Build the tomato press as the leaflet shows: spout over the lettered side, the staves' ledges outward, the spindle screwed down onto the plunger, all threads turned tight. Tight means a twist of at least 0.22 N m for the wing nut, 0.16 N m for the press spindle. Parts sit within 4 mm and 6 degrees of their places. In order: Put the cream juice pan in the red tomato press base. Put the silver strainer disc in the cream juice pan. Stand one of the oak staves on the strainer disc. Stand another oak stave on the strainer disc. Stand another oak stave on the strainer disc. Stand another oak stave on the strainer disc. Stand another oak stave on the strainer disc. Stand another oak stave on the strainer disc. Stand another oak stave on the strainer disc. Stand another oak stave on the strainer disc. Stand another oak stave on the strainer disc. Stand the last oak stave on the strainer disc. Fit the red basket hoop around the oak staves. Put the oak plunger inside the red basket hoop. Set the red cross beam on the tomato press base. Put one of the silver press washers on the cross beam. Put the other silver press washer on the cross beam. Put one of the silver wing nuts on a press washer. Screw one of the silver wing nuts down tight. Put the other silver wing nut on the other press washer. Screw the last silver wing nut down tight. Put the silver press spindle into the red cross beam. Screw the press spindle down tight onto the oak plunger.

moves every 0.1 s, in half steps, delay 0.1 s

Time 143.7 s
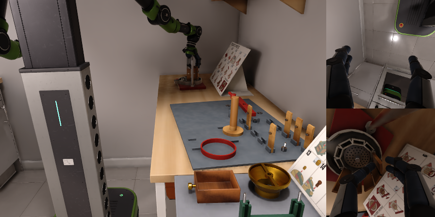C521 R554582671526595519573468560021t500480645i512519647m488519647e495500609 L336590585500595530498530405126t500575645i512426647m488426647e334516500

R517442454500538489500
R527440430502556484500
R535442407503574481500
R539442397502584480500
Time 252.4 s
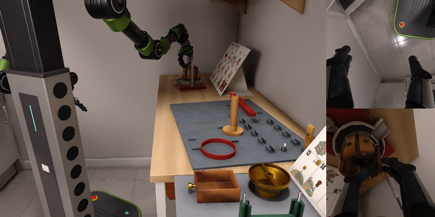C521 R536578665493591540417472549003t500489645i512509646m488509647e485539576 L367634588515595526452530418126t500575645i512426647m488426647e324559515

R500502496
R500504496
hold
R500502496
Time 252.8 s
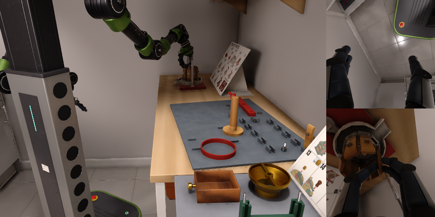C521 R536579665493591540417472549003t500489645i512509646m488509647e485539576 L367634588515595526452530418126t500575645i512426647m488426647e324559515

R498500494
R495500493
R493500494
R492502501498500501500
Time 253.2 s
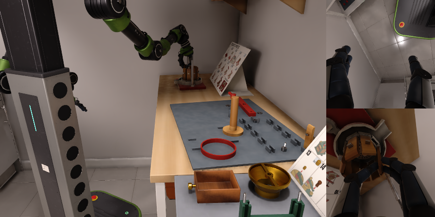C521 R535580664493591540417472549003t500489645i512509646m488509646e484540576 L367634588515595526452530418126t500575645i512426647m488426647e324559515

R490502506495498504500
R492502508
hold
hold
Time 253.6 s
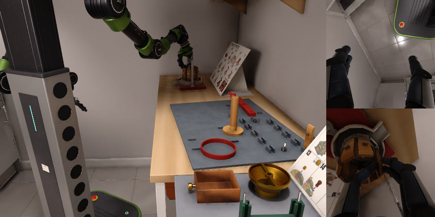C521 R534580665491592538418471549003t500489645i512509646m488509646e485538577 L367634588515595526452530418126t500575645i512426647m488426647e324559515

hold
R498502510493498505500
R495508519486498508500
R495512524484496509500
R495514519488498507500
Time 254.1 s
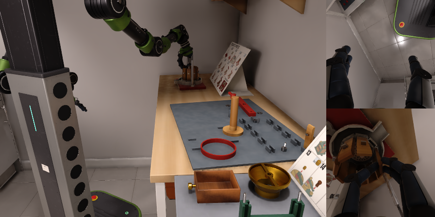C521 R534581667488593534418471549003t500489645i512509646m488509647e487530582 L367634588515595526452530418126t500575645i512426647m488426647e324559515

R496512510493498505500
R497508503
R497504497
hold
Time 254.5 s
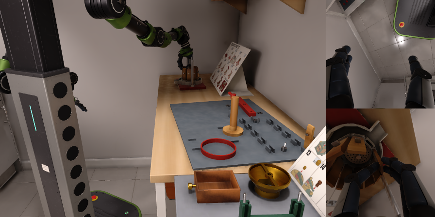C521 R534584670485594529418471550003t500489645i512509646m488510647e488523585 L367634588515595526452530418126t500575645i512426647m488426647e324559515

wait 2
Rt500506498i500493497m500492497
Rt500502499i500498499m500497499
Rt500499500i500501500m500501500
Rt500498500i500502500m500502500
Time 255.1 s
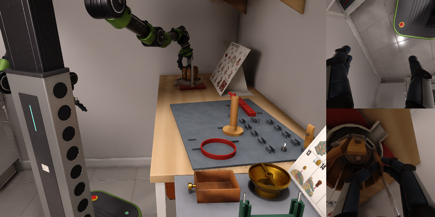C521 R533584669485594530418471550005t500488645i512510647m488511647e488524585 L367634588515595526452530418126t500575645i512426647m488426647e324559515

R499500498t500497500i500503500m500503500
Rt500496500i500504500m500504500
Rt500492501i500507500m500507500
Rt500494501
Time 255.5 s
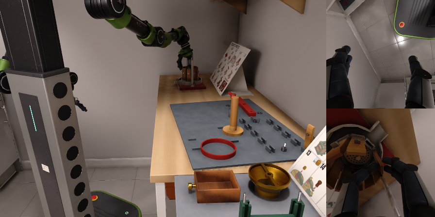C521 R533584669485594529418471550014t500484645i512515647m488515647e488524585 L367634588515595526452530418126t500575645i512426647m488426647e324559515

hold
Rm500502499
R498496496i500501500
R498486496
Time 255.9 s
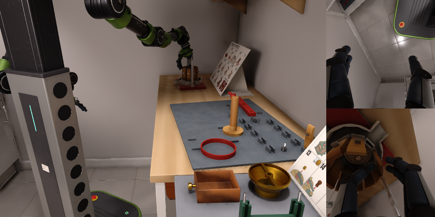C521 R533584669485594530418471550021t500480646i512518647m488519647e488524585 L367634588515595526452530418126t500575645i512426647m488426647e324559515

R498474496
R506460493502504499500
R515452485504510500500
R541446468511524500500
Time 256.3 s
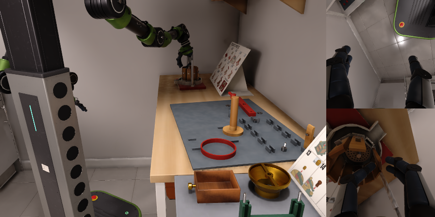C521 R534580669485594530419471550022t500480646i512519647m488519646e488524584 L367634588515595526452530418126t500575645i512426647m488426647e324559515

R567442448518540501500
R596442423524558501500
R614444405530570500500
R627458395535578501500
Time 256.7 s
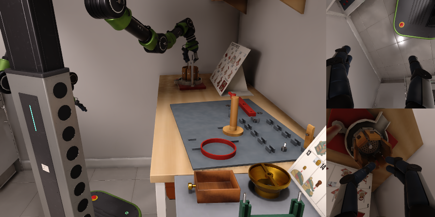C521 R549569658497589545437463569022t500480646i512519647m488519646e493534575 L367634588515595526452530418126t500575645i512426647m488426647e324559515

R630472391537582500500
R629492394536580502500
R621506400533576501500
R598514418526562500500
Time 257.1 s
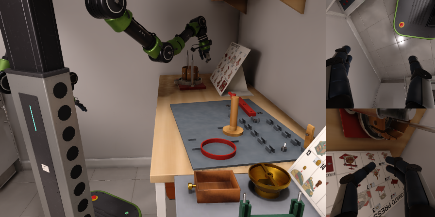C521 R572566640522578559474446580022t500480646i512519647m488519646e499542563 L367634588515595526452530418126t500575645i512426647m488426647e324559515

R569516441519546499500
R536508467513526499500
R515504485
hold
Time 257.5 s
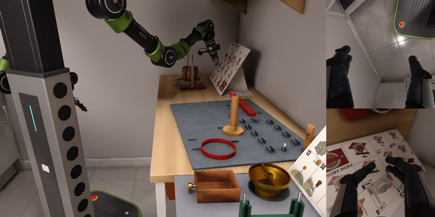C521 R582568633535572560491439579022t500480646i512519647m488519646e501546558 L367634588515595526452530418126t500575645i512426647m488426647e324559515

hold
hold
R497502499 L499504498
R497514499e501516502 L499518498e500518500
R497534499e501534502 L497536499e500536500
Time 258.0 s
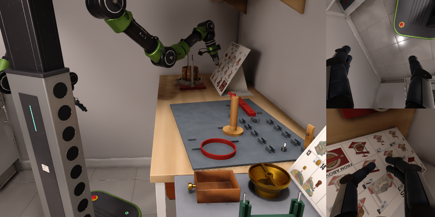C521 R582569633535572560491439579022t500480646i512519647m488519646e501546557 L367635588515595526452530418126t500575645i512426647m488426647e324560515

R497550499e501548502 L497550499e503552501
R497554499e500552500 L498554501e503554501
R497548499e501550502 L500550500e501552502
R497536499e501542502 L499538498e500544500
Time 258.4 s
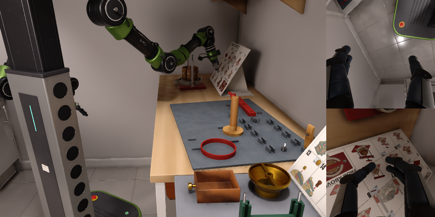C521 R582577633535572560491439579022t500480646i512519647m488519646e501553557 L367643588515595526452530418126t500575645i512426647m488426647e324566515

hold
L497506499
hold
hold
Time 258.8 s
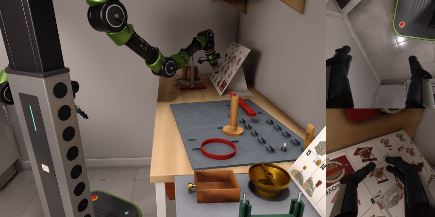C521 R582580633535572560491439579022t500480646i512519647m488519646e501558558 L367646588515595526452530418126t500575645i512426647m488426647e324572515

hold
R500498480504510500500
R506498458509524501500
R512498419517544499500
R516498389526562500500
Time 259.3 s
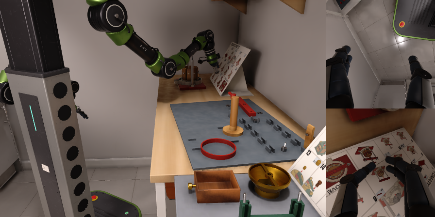C521 R582580630538571560495437578022t500480646i512519647m488519646e500560556 L367646588515595526452530418126t500575645i512426647m488426647e324572515

R519498364532578499500
R521496353537586500500
R522496350537590500500
R522496350537590500500
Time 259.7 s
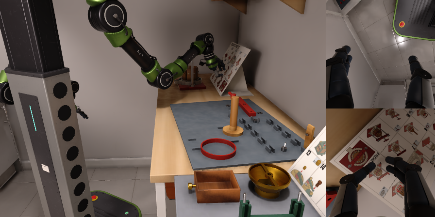C521 R586580609562561550525425561022t500480646i512519647m488519646e495570545 L367646588515595526452530418126t500575645i512426647m488426647e324572515

R524496349537590500500
R524496349537590500500
R524496351537590500500
R524496351538590502500
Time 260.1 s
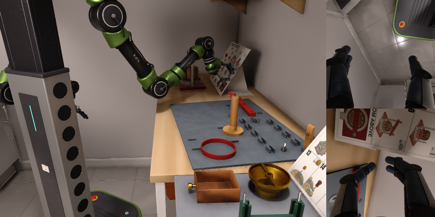C521 R592579579583552519549415517022t500480646i512519647m488519646e489578532 L367646588515595526452530418126t500575645i512426647m488426647e324572515

R527496352538590502500
R527494352539590501500
R527494352539590501500
R527494352539590501500
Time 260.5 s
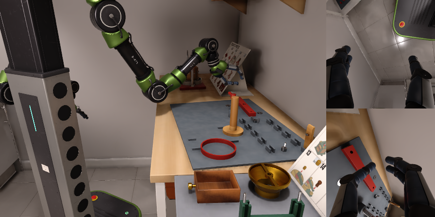C521 R596579556585552490549416477022t500480646i512519647m488519646e490579527 L367646588515595526452530418126t500575645i512426647m488426647e324572515

R527494352539590501500
R527494352539590501500
R528492354541590500500
R530492353542588502500
